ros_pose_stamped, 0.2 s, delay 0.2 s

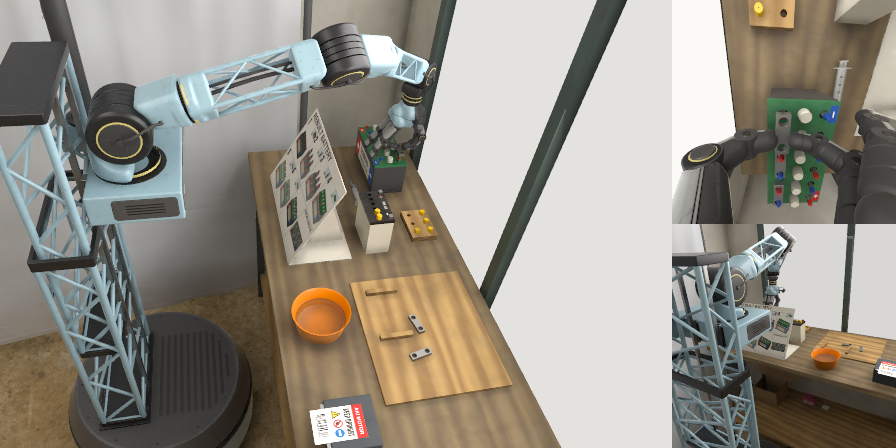R 846 313 157, -6 0 -100, -100 0 6, 11, tips 0 -20 158, 30 100 174, 0 15 160, -30 105 172. Base. Camera 257 -1061 1168, 20 70 -68, 97 -21 8
pose: {position: {x: 0.8459, y: 0.3133, z: 0.1566}, orientation: {x: 0.706, y: -0.708, z: -0.021, w: 0.019}}
gripper: {position: 0.0113}
thumb: {thumb_x: 0.0000, thumb_y: -0.0198, thumb_z: 0.1583}
index: {index_x: 0.0303, index_y: 0.1003, index_z: 0.1739}
middle: {middle_x: 0.0000, middle_y: 0.0149, middle_z: 0.1603}
ring: {ring_x: -0.0303, ring_y: 0.1048, ring_z: 0.1723}
base: {forward: 0.0000, left: 0.0000, turn_left: 0.000}

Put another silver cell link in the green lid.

pose: {position: {x: 0.8460, y: 0.3155, z: 0.1484}, orientation: {x: 0.705, y: -0.708, z: -0.021, w: 0.019}}
gripper: {position: 0.0000}
thumb: {thumb_x: 0.0000, thumb_y: -0.0159, thumb_z: 0.1563}
index: {index_x: 0.0303, index_y: 0.1000, index_z: 0.1741}
middle: {middle_x: 0.0000, middle_y: 0.0102, middle_z: 0.1571}
ring: {ring_x: -0.0303, ring_y: 0.1103, ring_z: 0.1683}
base: {forward: 0.0000, left: 0.0000, turn_left: -0.001}
